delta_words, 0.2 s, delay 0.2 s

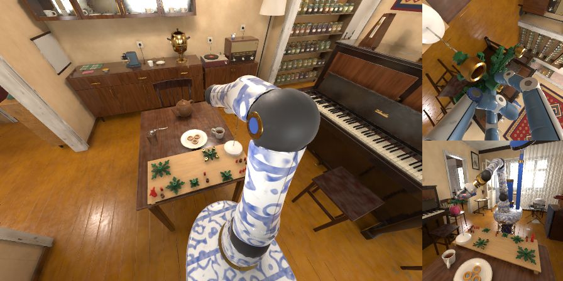R 145 407 608, 52 60 61, 47 -80 38, 26, tips 0 29 102, 16 4 145, -16 7 146. Base. Head -18 47. Camera 778, 0 73 68, 100 0 0

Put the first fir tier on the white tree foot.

R down 11 near 1 close 15t500500500i489499496m512497495 B500500500
